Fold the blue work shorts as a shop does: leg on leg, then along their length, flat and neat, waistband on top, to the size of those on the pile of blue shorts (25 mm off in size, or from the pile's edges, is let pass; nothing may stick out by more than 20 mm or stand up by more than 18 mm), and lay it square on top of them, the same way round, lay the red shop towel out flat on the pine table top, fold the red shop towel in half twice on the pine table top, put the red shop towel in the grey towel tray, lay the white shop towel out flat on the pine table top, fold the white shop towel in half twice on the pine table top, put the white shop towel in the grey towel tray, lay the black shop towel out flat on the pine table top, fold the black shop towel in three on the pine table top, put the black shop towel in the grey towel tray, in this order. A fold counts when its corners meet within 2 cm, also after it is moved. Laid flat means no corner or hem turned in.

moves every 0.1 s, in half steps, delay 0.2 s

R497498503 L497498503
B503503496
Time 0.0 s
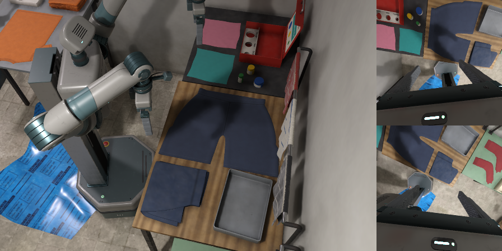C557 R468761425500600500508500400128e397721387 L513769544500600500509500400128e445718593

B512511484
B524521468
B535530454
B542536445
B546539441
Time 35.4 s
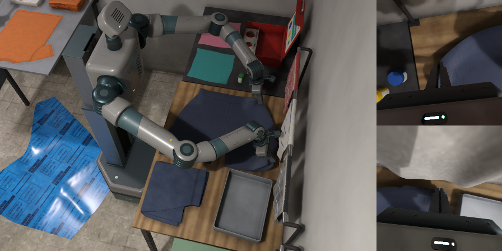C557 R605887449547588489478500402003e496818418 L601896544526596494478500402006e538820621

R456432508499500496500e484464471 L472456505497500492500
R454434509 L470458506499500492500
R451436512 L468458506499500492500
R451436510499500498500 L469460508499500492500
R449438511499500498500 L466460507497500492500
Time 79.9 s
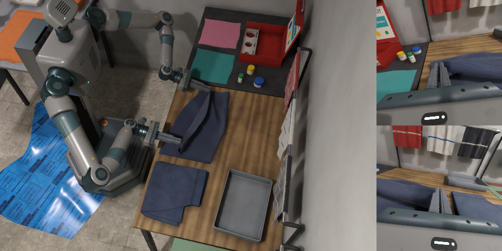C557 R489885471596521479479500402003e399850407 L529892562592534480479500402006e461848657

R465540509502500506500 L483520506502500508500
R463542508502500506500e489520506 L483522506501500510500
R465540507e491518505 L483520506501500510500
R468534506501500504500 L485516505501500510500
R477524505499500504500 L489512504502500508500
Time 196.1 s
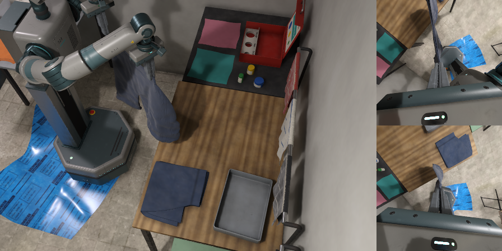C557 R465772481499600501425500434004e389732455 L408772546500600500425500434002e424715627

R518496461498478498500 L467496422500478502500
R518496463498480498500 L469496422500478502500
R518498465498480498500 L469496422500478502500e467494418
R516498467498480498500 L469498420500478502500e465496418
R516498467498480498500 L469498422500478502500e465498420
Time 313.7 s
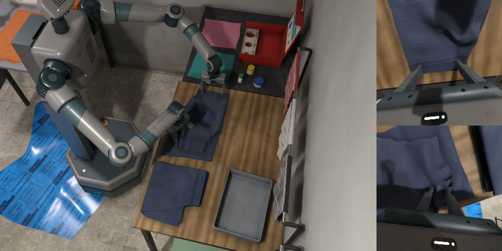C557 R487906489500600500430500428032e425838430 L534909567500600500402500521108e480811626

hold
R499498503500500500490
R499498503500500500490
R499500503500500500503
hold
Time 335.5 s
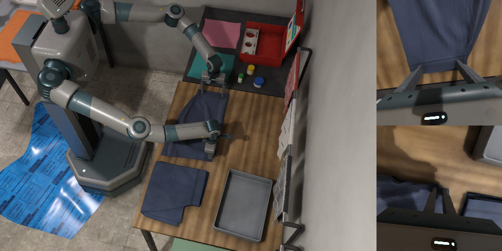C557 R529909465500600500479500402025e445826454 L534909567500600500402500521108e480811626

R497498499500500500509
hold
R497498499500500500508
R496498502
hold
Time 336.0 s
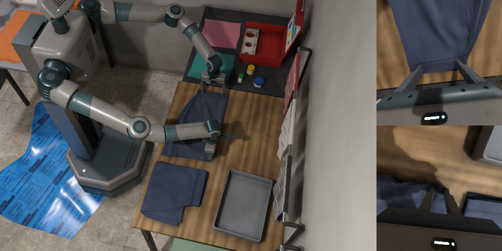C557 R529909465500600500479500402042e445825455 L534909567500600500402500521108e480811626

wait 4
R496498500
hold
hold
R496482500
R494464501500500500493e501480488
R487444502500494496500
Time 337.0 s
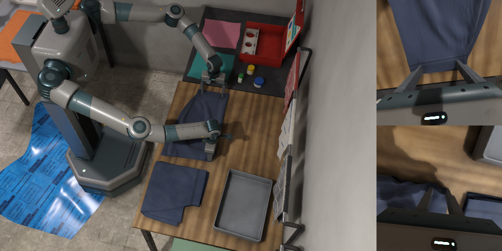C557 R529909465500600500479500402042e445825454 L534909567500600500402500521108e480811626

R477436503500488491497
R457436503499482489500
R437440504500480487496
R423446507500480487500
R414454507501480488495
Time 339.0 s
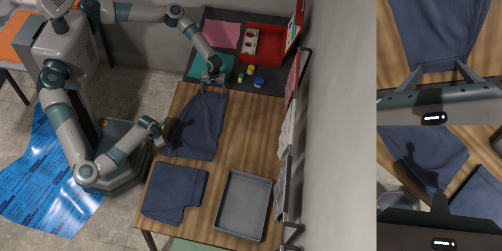C557 R475891469532594512537500407000e394825399 L534909567500600500402500521108e480811626

hold
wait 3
R501498502
hold
hold
hold
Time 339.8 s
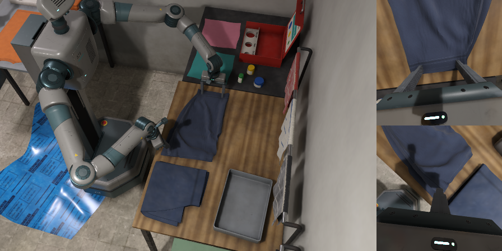C557 R474892469532594513539500408000e394824399 L534909567500600500402500521108e480811626

L496472502
L496448502
L498446501
hold
hold
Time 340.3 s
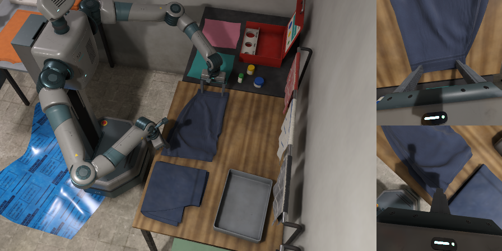C557 R474892469532594514539500408000e394824399 L534902567500600500402500521108e480808628

hold
hold
hold
R495498503 B502500500
R491498504 B504500500
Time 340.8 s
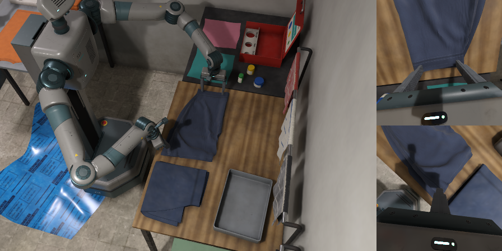C557 R474892469532594513539500408000e394824399 L534902567500600500402500521108e480807628

R486500507 L498498501 B506499500
R484500508 B508499500
R478500509 B510499500
R473498509 B511499500
R470498511 B512498500
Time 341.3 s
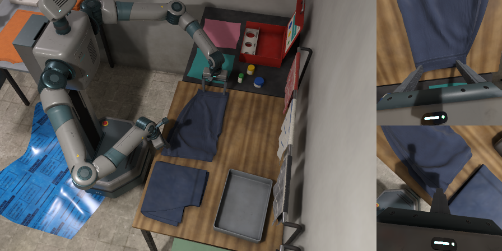C557 R475892469532594513539500408000e396824397 L537902566500600500402500521108e483807627

R464498513 B514498500
R462498514 B515498500
R462500514 B516499500
R462498514 B516498500
R459498516 B517498499
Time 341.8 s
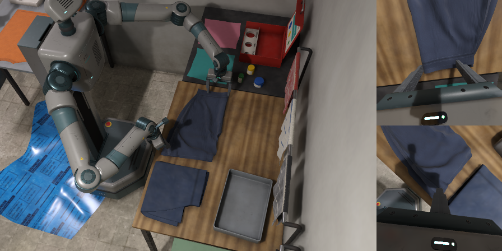C557 R475892469532594513538500408000e400825394 L544902564500600500402500521108e490807624

R458498514 B517498499
R458498514 B517499500
R461498515 B516498500
R461498515 B515498500
R462498514 B515498500
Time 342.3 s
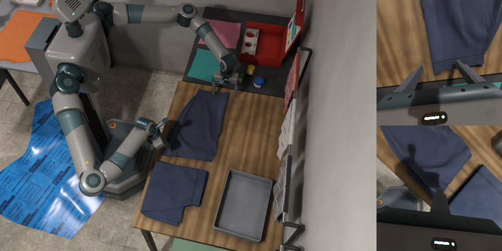C557 R475892469532594513538500408000e405825390 L552902561500600500402500521108e498807622

R463498511 B514499500
R470498512 B512499500
R474498511 B510499500
R476498510 B509499500
R479498508 B507499500
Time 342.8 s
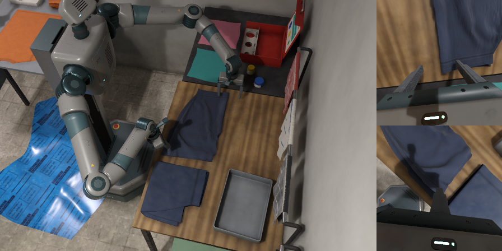C557 R475892469532594513538500408000e409826388 L559902559500600500402500521108e505807619

R485500505 B505499500
R489498505 B503499500
R493498504
hold
hold
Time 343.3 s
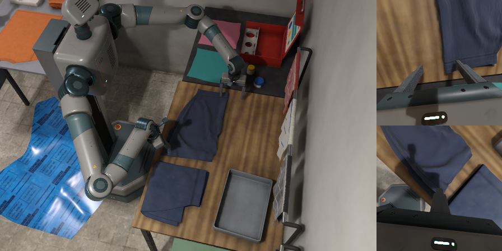C557 R474892469532594513538500408000e411827386 L561902557500600500402500521108e507807618

hold
hold
R499498503500502500510 L493492490500494500500
R499498503500506500500 L489486478497486499500
R498498505500508500500 L482478460497476499500
R498498505498512501505 L478476451497470499500
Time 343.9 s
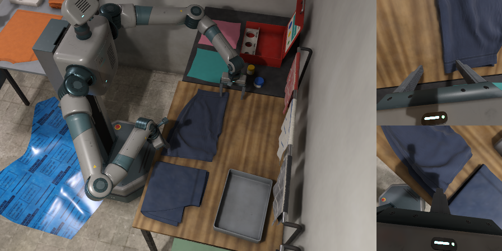C557 R474892469532594513538500407010e411827387 L561901557500600500402500520108e507807618

R501500506499512503500 L473474440497466499500
R501500506499514503507 L473474437496464500500
R504500507499514503500 L473476435496464500500
R502500508498514501506 L473478435496464500500e507490461
R503500510498514501500 L471482436496464500500
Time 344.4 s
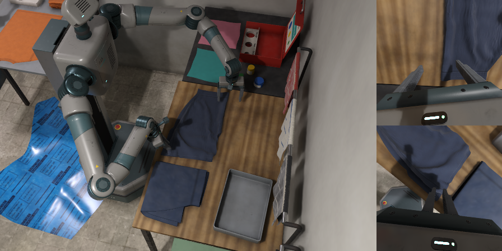C557 R474892470532594510530500405022e414829389 L556897546501600498400501497108e508806614

R502502508499514503506 L470484435496464500500
R504502507499514503500 L472488434496464500500
R504502507499514503506 L471490432496464500500
R504502509498514501500 L471492432497464499500
R504502509500514500504 L471494432497464499503
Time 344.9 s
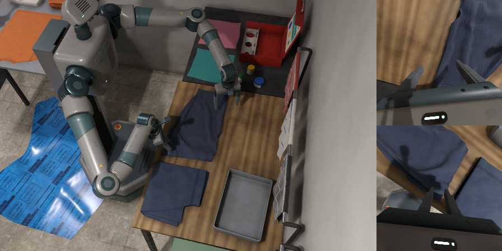C557 R475893471531595506520500402040e418832391 L551894532502600495404501471108e509804606

R503502510500514500500 L471496432497464499500
R504502507501514502504 L472500434498462501500e498502443
R504504509499516503500 L471502436498462501500
R507504510499516503504 L473504437500464500500
R507506510499516503500 L473506437500464500500
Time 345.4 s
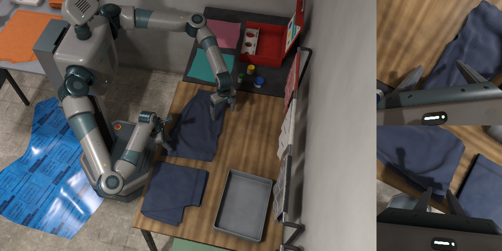C557 R476893473531595503510500401048e421835394 L545893518504600494415500447111e509805596

R509508509500516500504 L473508437500464500500
R511508508500516500500 L472508434500464500500
R511510508500516500504 L470510435499464498503
R513508509499516503500 L470512435499464498500
R513510509499516503504 L472516434499464498500e483512430
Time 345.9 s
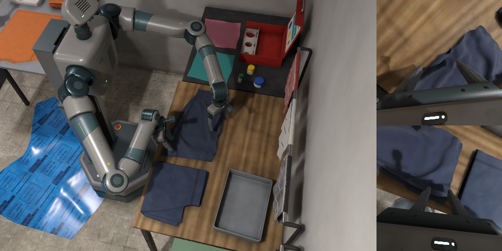C557 R479895474530596499497500400060e424838398 L539895502505600496434500425114e508807583

R514510511499516503500 L472518434500464500500
R516512510500516500504 L471520432500464500500
R516512510500516500500 L470522430500464500500
R515510508500516500500 L471522432500464500500
R513508509500514500500 L474520444497470499500
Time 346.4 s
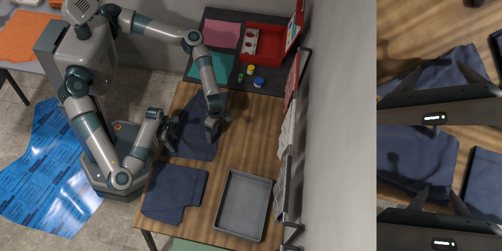C557 R482898476528596496487500401068e428842402 L534899490506600497453501412114e504810568

R511506508500510500500 L481514458497476499500
L488508477
R502502504500502500503 L495502489
hold
L496498502500500500500
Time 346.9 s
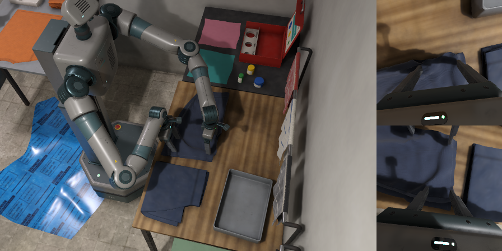C557 R484900477527596494479500402069e430844405 L531903479507600498470500405114e500813559

hold
hold
L499498503
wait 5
L497496504
hold
hold
hold
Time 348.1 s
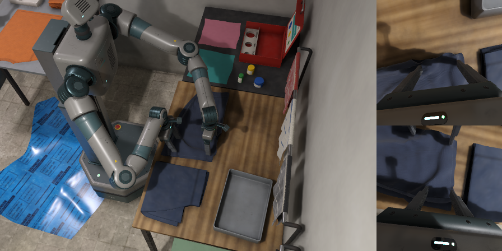C557 R484900477527596494479500402071e430844405 L530903479506600498470500404114e500813559

L499502503
L499508503
L497516504
L497522504
L497524504
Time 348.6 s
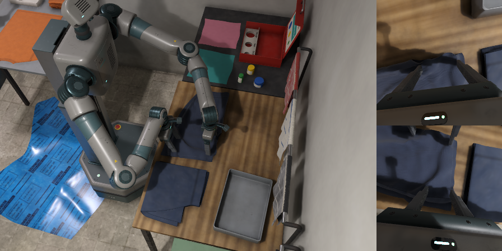C557 R484900477527596494479500402071e430844405 L530904479506600498470500405114e499814559

L499524503
L499520503
L498514501
L498508501
hold
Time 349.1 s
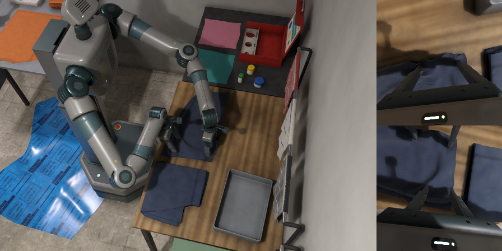C557 R484900477527596494479500402071e430844405 L530909479506600498470500404114e498817558

hold
R503500501501500506500
R509504500502500513500
R517506498503500521500
R521510498503500525500e530484512
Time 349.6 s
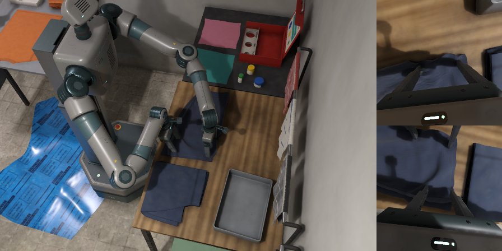C557 R485900477525597495479500402071e431843405 L530909479506600498470500404114e498818558

R522510496505500529500e533482513
R519510497506500530500
R515510499508500530500
R512510501508500530500
R505516502506500530500
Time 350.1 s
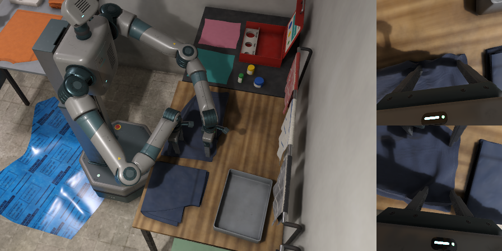C557 R489903476505600499479500402071e437841408 L530909479506600498470500404114e498817558

R501520502506500530500
R495520503505500524500
R490516503504502518500
R490510503503500510500
R495504503501500506497
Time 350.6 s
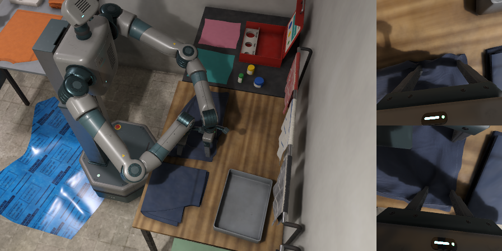C557 R489907476485599503479500402071e441841412 L530909479506600498470500404114e498817558

hold
hold
hold
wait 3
R498498501499500498503
R496498502
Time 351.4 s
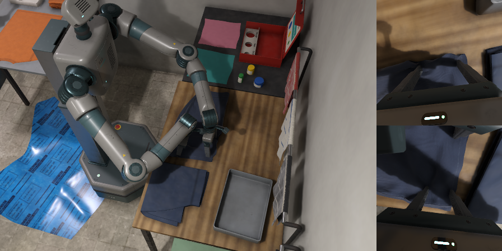C557 R489907476483598504479500402068e442842412 L530909479506600498470500404114e498817558

R492498502500500500497
R485498505
R479498506
R470500508
R468500507
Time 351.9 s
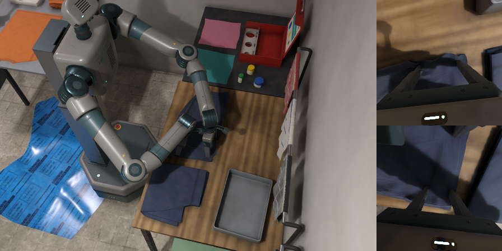C557 R487907476483598504479500402068e441842412 L530909479506600498470500404114e498817558

R466500508
R467500510
R467500510499500498503
R469500509498500496500
R469498509499500494497
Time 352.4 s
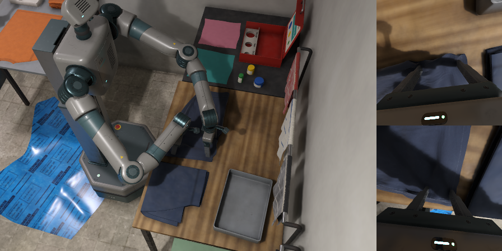C557 R481908478483599504479500402071e438843410 L530909479506600498470500404114e498817558

R470500508497500490500
R470500508496500488500
R470502508496500487500
R470500508497500486500
R470502508497500486500
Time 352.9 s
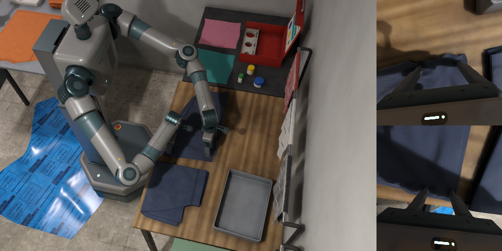C557 R475908479490599502479500402068e434845408 L530909479506600498470500404114e498817558

R472502507498500487503
R477502507497500490500
R483500506498500492497
hold
hold
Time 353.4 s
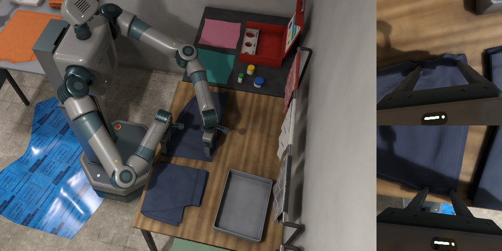C557 R470909480499600500479500402068e429846406 L530909479506600498470500404114e498818558

hold
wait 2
R499498503500500500503
hold
hold
R498480501500500500497
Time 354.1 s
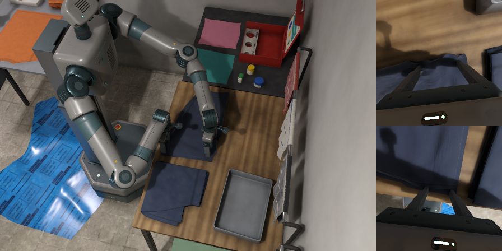C557 R469909480500600500479500402071e429847406 L530909479506600498470500404114e498818558

R498462501500500500494e513480494
R500450500500494496500e513472491
R501450502501486493500
R502460499501478488500
R505470497502472486500
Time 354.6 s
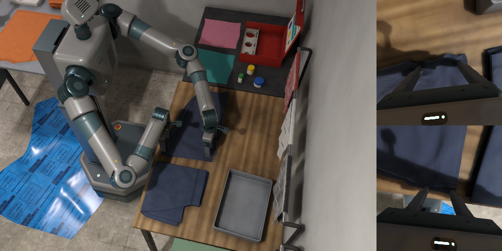C557 R469902480502600500482501402071e431843405 L530909479506600498470500404114e498817558

R509478496503470483492
R513480494504468480488
R516480492504468480500
R518480491504468480495
R522480489504468480500
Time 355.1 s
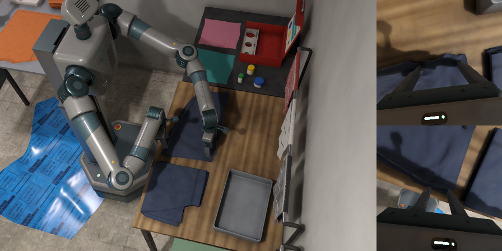C557 R471897479513599504503504400053e427839400 L530909479506600498470500404114e498817558

R522482489502468481495
R524482490502468481500
R524482490503468483495
R526482489505468482500
R526484489504468480495
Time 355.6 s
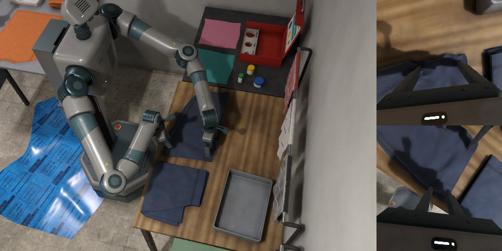C557 R476894476524596510527504404038e421834394 L530909479506600498470500404114e498817558

R524486490504468480500
R523488493504466480496
R521490494505468482500
R521492497507468483496
R521494497511468486500
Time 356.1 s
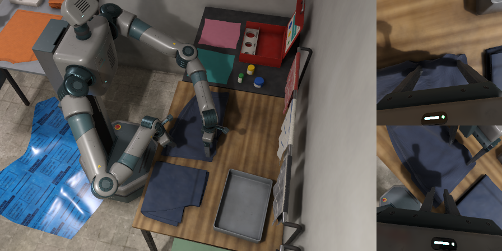C557 R481891474533592520549501413029e414830389 L530909479506600498470500404114e498817558

R520494499513468487496
R521494501514468488500
R521494503514468488496
R522496505514466488500
R522496505514466488496
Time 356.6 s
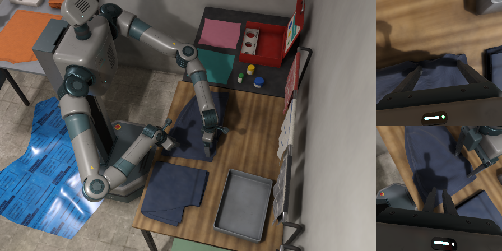C557 R486890474535587536568503427017e407826385 L530909479506600498470500404114e498817558

R523496506514468488500
R521494507514468488497
R522496509514468488500e509494500
R523496511514468488500 Le497498495
R524496513514468488500
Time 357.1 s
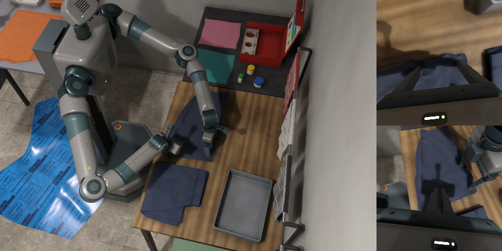C557 R491890475530579554585504447010e406824384 L530909479506600498470500404114e498818558

R522496514514468488490
R522496514514468488500
R522498514514468488500
R521498514513472491500
R515496513510480493500
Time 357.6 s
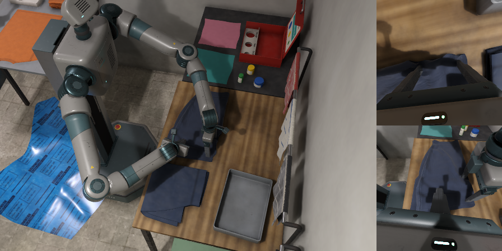C557 R496890477523571567594502466000e410826386 L530909479506600498470500404114e498817557

R509496509506488495500
hold
hold
hold
hold
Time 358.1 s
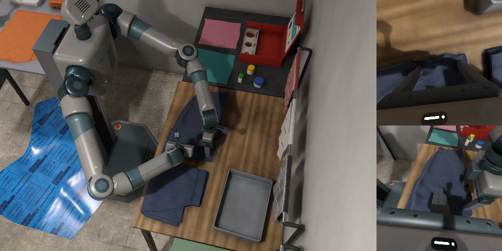C557 R498889478519567572597500475000e412829388 L530909479506600498470500404114e498817557

R496500502496506502500 L497498504
R492500502493512504510 L497494504
R487498500489520505507 L497486504
R484498499487526506500 L499480503
R482496500486532507504 L499476503
R479498502484532508505 L499474503
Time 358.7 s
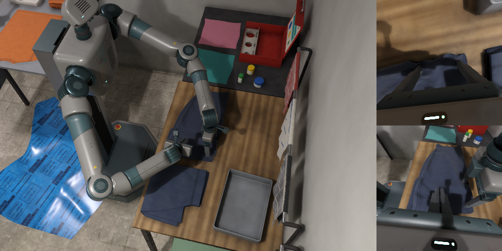C557 R496890478523571567594501466004e411827386 L530908479506600498470500404114e499816558

R478496500484534508500 L496474502
R478498500484532508503 L497474504
R479498499484532508500 L497474504500504500500
R479498499487532509503 L498476505500510500500
R479498499487532511500 L500476513500520500500
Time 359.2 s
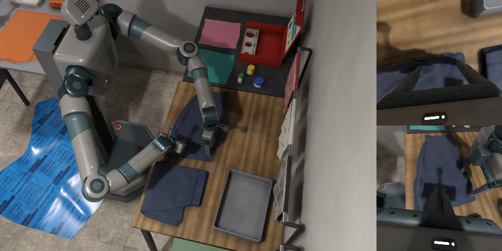C557 R492890477533579552584501445011e409824385 L530903480507600498470500405114e500813559

R481498498488532512500e513502505 L499478525500528500500
R481500498488532512500 L500478540500534500500
R479502499489530514505 L500478554500536500500
R477504498491530513500 L501478569500538500500e526480570
R476504496491530513503 L501476578500538500497e526478579
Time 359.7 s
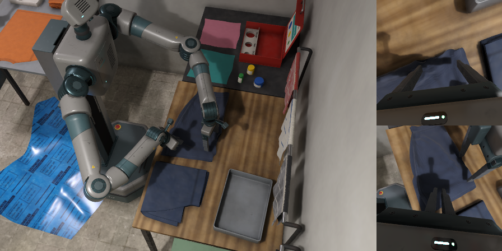C557 R488890476536586537569502428019e411825386 L530899485506600497453500412114e503810566

R476504496491530513500 L501476587500538500500e525476586
R477504498489530514503 L501478593500536500500e521480592
R479506497489530514500 L501480597500536500500
R479506497489530514500 L502482599501536502500
R480506496489530514500 L500484600501538502500
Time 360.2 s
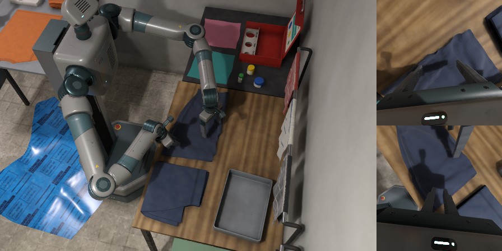C557 R484891475534591523551503414025e415828389 L531895502506600495431501428111e508805586

R481506498489530514505 L501484597501538502500
R485506496489530514500 L501488593500538500500e501484589
R487508497491530513500 L501492589500536500500
R490508498494530514500 L502496586501536502500
R490510498495528513503 L501500584503536501500
